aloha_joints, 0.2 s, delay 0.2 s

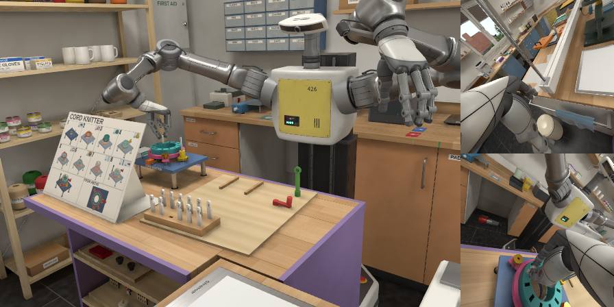R joints 107 83 -125 84 -36 101 40, 471 -415 1003, -8 4 -100, -82 56 9, 0, tips 17 38 134, 18 60 136, 7 48 71, -11 45 63. L joints 90 77 -61 94 69 -102 74, 681 463 1195, 0 0 -100, -72 -69 0, 104, tips 9 10 133, 25 -112 135, 7 -113 135, -11 -113 131. Torso joints 634. Base. Camera 1480 651 1362, -77 -57 -30, -58 81 -5
[1.565, 1.343, -1.058, 1.640, 1.204, -1.773, 1.300, 1.00, 0.009, 0.010, 0.133, 0.025, -0.112, 0.135, 0.007, -0.113, 0.135, -0.011, -0.113, 0.131, 1.860, 1.455, -2.180, 1.469, -0.627, 1.757, 0.692, 0.00, 0.017, 0.038, 0.134, 0.018, 0.060, 0.136, 0.007, 0.048, 0.071, -0.011, 0.045, 0.063, 0.634, 0.000, 0.000, 0.000]

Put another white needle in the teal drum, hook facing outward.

[1.565, 1.343, -1.058, 1.640, 1.204, -1.773, 1.300, 1.00, 0.009, 0.010, 0.133, 0.025, -0.112, 0.135, 0.007, -0.113, 0.135, -0.011, -0.113, 0.131, 1.860, 1.455, -2.180, 1.469, -0.627, 1.757, 0.692, 0.05, 0.016, 0.035, 0.134, 0.017, 0.065, 0.136, 0.007, 0.048, 0.074, -0.011, 0.044, 0.067, 0.634, 0.000, 0.000, 0.000]
